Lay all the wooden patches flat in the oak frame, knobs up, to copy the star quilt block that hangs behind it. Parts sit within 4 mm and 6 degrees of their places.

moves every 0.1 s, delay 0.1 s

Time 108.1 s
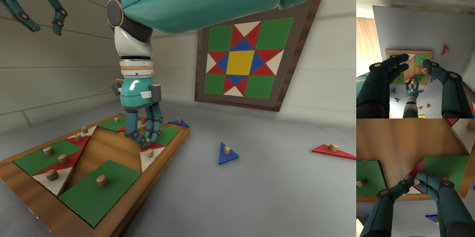C524 R481541312500600500541500591004t500489645i512510647m488510647e545473275 L413476347500600500543500590029t500524646i512478647m488478647e378439284

hold
Rt500502500i500499500m500499500
Rt500501500i500500501m500500501
R500499500t500498500i500502500m500502500
Rt500497500i500503500m500503500
R500499500t500496499i500504499m500504499
R500497500t500492500i500508500m500508500
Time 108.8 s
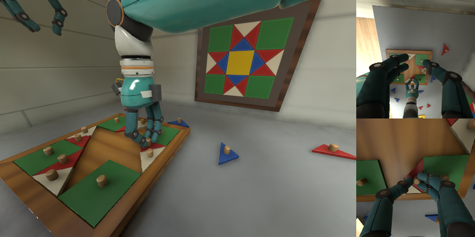C524 R481540312500600500541500591010t500486646i512513647m488513647e545473275 L413476347500600500543500590029t500524646i512478647m488478647e378439284

R500488500t500491500i500509500m500509500
R502479501500499500500e501485502
R515481501500492500500t500496500i500504500m500504500
R530488501500485500500
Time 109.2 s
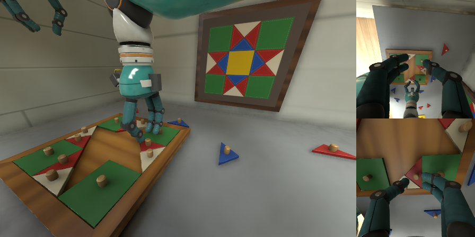C524 R484534313500600500537500593027t500477646i512522647m488521647e549468276 L413477347500600500543500590029t500524646i512478647m488478647e378439283

R542495500499481500500
R549497501499480500500
R552499501499480500500
R554500501500480500500e546497490
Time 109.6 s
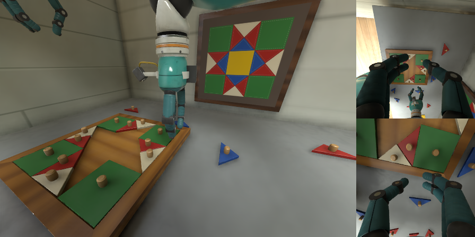C524 R504532313500600500508500600029t500477646i512522647m488522647e567468274 L413477347500600500543500590029t500524646i512478647m488478647e378439283

R554501501500481500500e543496488
R554500501499481500500
R555500501499480500500
R555500501499480500500
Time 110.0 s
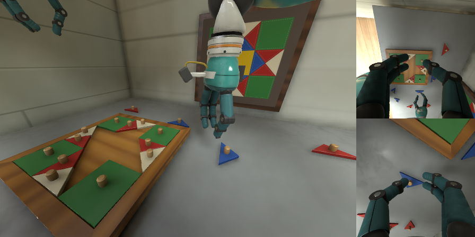C524 R528532314500600500479500598029t500477646i512522647m488522647e586467267 L413477347500600500543500590029t500524646i512478647m488478647e378439283

R554501501500481500500
R554500501500480500500
R555500501500480499500e529495479
R554500502499480499500e525494480
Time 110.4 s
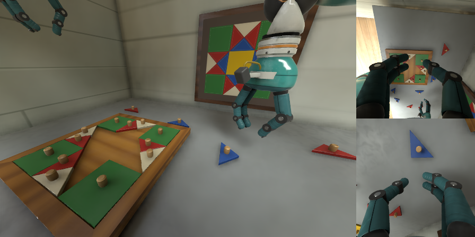C524 R551532314500600500451500587029t500477646i512522647m488522647e601466258 L413476347500600500543500590029t500524646i512478647m488478647e378439283

R554500501499480500500e523497480
R554501501500481500500e522499479
R554499502500481500500
R554500501500480500500
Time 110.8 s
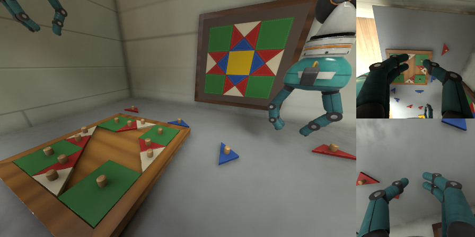C524 R575532315500600500428500570029t500477646i512522647m488522647e610465250 L413476347500600500543500590029t500524646i512478647m488478647e378439284

R552502501500480500500
R548503501500480500500
R541506501500480500500
R532508501500481500500
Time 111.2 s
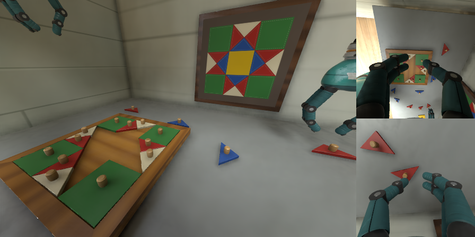C524 R596533315500600500411500545029t500477646i512522647m488522647e615467244 L413477347500600500543500590029t500524646i512478647m488478647e378439284

R518506500500488499500
R506503500
hold
R500500500500500500500
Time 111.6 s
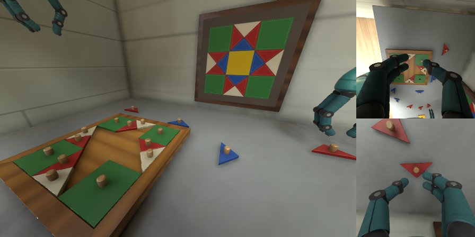C524 R601535316500600500407500536029t500477646i512522647m488522647e616468243 L413477347500600500543500590029t500524646i512478647m488478647e378439284

hold
R499501499t500505500i500495500m500495500
R498511495
R497520490t500506500i500495500m500494500e504505494
R498522492t500505500i500494500m500494500
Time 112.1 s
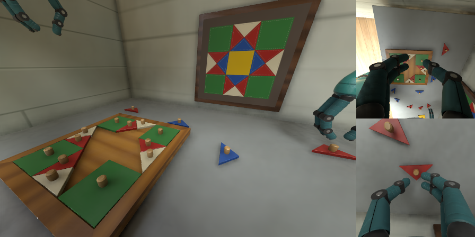C524 R600539313500600500407500536019t500481646i512518647m488518647e617469242 L413477347500600500543500590029t500524646i512478647m488478647e378439284

R499517497t500505500i500495500m500494500
R500510499t500505500i500494500m500494500
Rt500505500i500494500m500494500
Rt500505500i500494500m500494500
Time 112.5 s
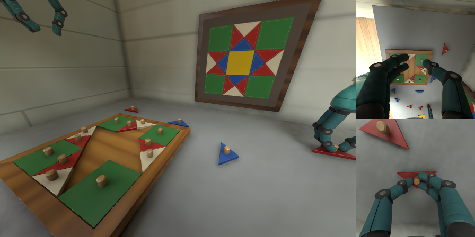C524 R600544313500600500407500536007t500487646i512512647m488511647e617471241 L413477347500600500543500590029t500524646i512478647m488478647e378439283

R500500500t500501500i500494500m500494500
Rt500503498i500498498m500497498
Rt500504498i500498498
hold
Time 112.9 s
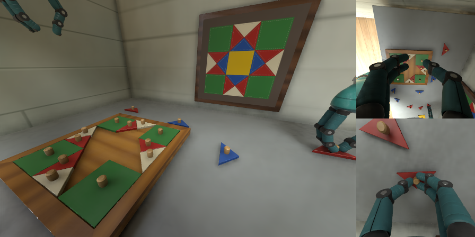C524 R600544313500600500407500536004t500488646i512510647m488509647e617471241 L413477347500600500543500590029t500524646i512478647m488478647e378439284

R500499500m500499499
R500490500
R498480500
R488471500
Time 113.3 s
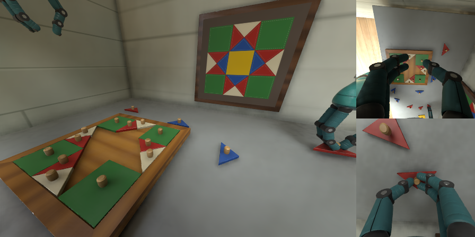C524 R600540313500600500407500536004t500489646i512510647m488510647e617469241 L413477347500600500543500590029t500524646i512478647m488478647e378439283

R476469498500501500500
R460476497
R447487495e491491513
R438495495500501500500e486494518
